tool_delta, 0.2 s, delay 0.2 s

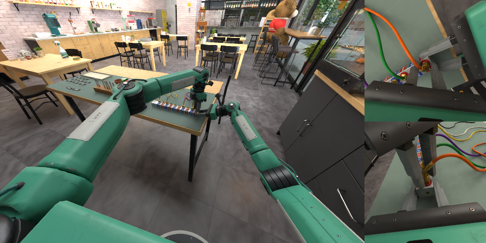R 99 454 624, -86 38 35, 38 0 92, 35. L 90 424 634, -1 100 -1, 41 0 -91, 25. Camera 474, 0 64 77, 100 0 0

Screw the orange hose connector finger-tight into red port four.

R500500499500500500490 L500500500500500496505
